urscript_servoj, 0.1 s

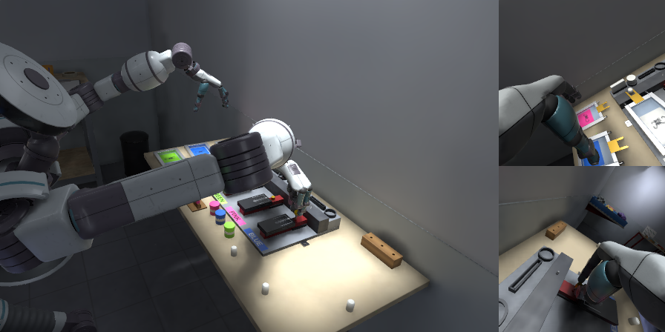R joints 143 21 -120 79 87 -105 141, 849 -184 944, 0 -6 -100, -2 -100 6, 2, tips 22 41 153, 25 72 155, 9 56 78. L joints 126 63 -68 91 74 -81 27, 823 433 1124, 1 0 -100, -100 0 -1, 119, tips 22 14 152, 30 -130 154, 6 -130 154. Torso joints 335. Base. Camera 189 -933 1616, 47 75 -46, 86 -51 4
servoj([2.4931, 0.3690, -2.0861, 1.3703, 1.5271, -1.8315, 2.4618]) # right
rq_move(250) # right
set_thumb([0.022, 0.041, 0.153]) # right
set_index([0.025, 0.072, 0.155]) # right
set_middle([0.009, 0.056, 0.078]) # right
servoj([2.2001, 1.0928, -1.1888, 1.5949, 1.2991, -1.4125, 0.4699]) # left
rq_move(0) # left
set_thumb([0.022, 0.014, 0.152]) # left
set_index([0.030, -0.130, 0.154]) # left
set_middle([0.006, -0.130, 0.154]) # left
set_torso([0.335])
set_base([0.000, 0.000, 0.0000])

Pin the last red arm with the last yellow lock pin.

servoj([2.4860, 0.3693, -2.0864, 1.3720, 1.5228, -1.8273, 2.4671]) # right
rq_move(255) # right
set_thumb([0.024, 0.051, 0.151]) # right
set_index([0.026, 0.063, 0.152]) # right
